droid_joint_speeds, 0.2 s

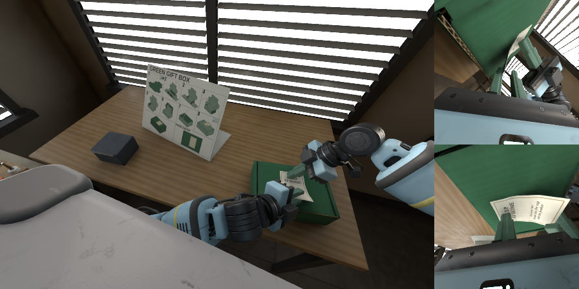R joints 95 36 -77 93 93 -74 132, 512 -98 95, -7 42 -91, -98 -20 -2, 0. L joints 45 9 -60 120 -5 -60 147, 429 -111 117, 68 -62 -38, 56 11 82, 17. Torso joints 433. Base. Head 22 48. Camera 172 29 541, 62 25 -74, 37 -93 0

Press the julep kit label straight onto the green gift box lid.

[0.00, 0.00, 0.00, 0.00, 0.00, 0.00, 0.00, 1.00, -0.08, 0.10, 0.02, 0.28, 0.00, -0.16, -0.03, 0.84, 0.000, 0.000, 0.000, 0.00, 0.00, 0.00]
